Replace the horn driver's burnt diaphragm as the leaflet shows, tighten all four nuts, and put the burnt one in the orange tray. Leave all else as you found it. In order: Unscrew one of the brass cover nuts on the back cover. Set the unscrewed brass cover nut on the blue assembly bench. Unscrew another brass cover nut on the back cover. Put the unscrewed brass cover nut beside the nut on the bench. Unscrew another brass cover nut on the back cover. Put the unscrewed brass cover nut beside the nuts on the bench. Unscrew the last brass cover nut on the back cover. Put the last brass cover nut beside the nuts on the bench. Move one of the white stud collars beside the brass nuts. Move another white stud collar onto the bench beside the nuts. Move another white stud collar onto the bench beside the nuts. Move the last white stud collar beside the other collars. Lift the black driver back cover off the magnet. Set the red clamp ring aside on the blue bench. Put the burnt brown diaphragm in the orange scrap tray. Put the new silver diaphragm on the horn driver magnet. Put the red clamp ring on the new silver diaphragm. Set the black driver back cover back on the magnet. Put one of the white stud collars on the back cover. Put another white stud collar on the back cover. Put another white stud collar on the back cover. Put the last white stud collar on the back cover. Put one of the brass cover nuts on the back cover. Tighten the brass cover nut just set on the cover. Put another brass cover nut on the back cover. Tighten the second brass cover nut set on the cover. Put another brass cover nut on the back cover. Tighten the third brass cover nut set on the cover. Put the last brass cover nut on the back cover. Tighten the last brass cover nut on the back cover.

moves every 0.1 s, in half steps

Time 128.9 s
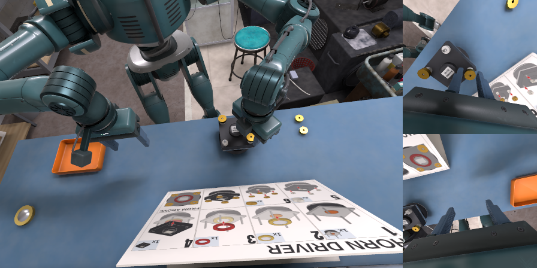C563 R444607300500600500400500493072e370561310 L522626308500600499555499416031e555589373

L500500500500586500500e504488502
L500500500500606500500
L502498499500610500500
L500500500500610500500
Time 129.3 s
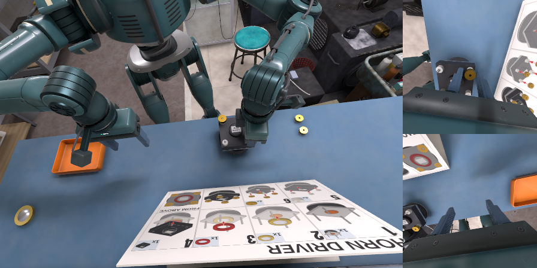C563 R444607300500600500400500493072e370561310 L522626308500600499490499400031e555587373

L500500500500610500500
L500500500500610500500e504488502
L500500500502610499500
L500500500500608497500
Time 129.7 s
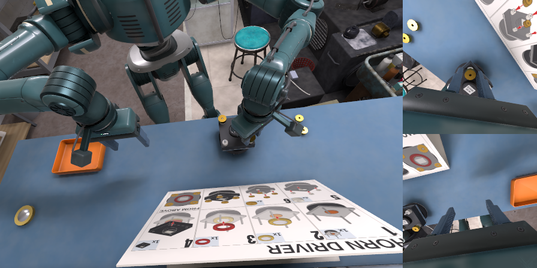C563 R444607300500600500400500493072e370561310 L521626308500600499415499448031e556585373

L500500500500610500500
L500500500500610500500
L500500500500610500500e503488500
L500500500500612500500
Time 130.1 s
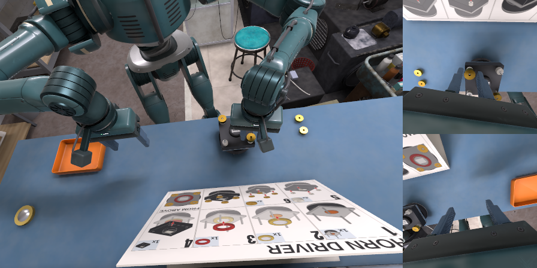C563 R444607299500600500400500493072e370561310 L521626308500600499404500527031e556583374

L502498499500610500500
L502498499499610498500
L500500500499610498500
L500500500500610497500e503492503
